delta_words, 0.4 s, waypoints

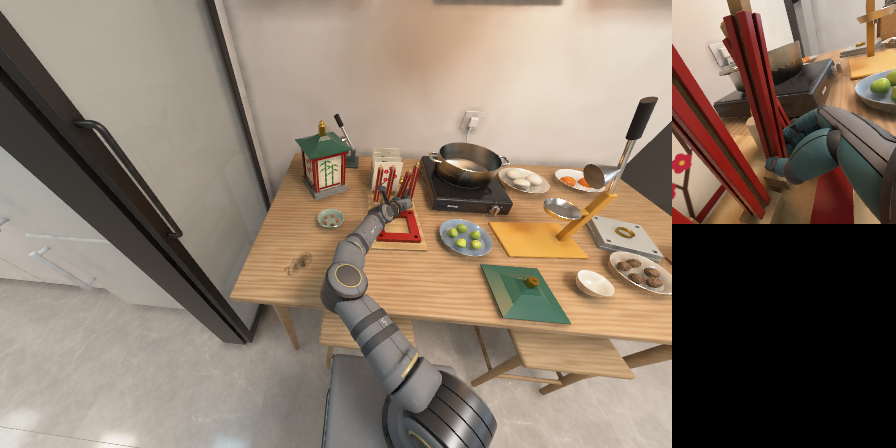R 250 566 688, 1 45 89, 100 0 -2, 11, tips 14 27 104, 20 52 105, 5 51 105. Base. Head 6 46. Camera 613, 0 72 70, 100 0 0

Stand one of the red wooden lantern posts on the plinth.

R right 4 down 1 near 132 tipaway 0 close 11t503534481i497479490m500484491 B500500500
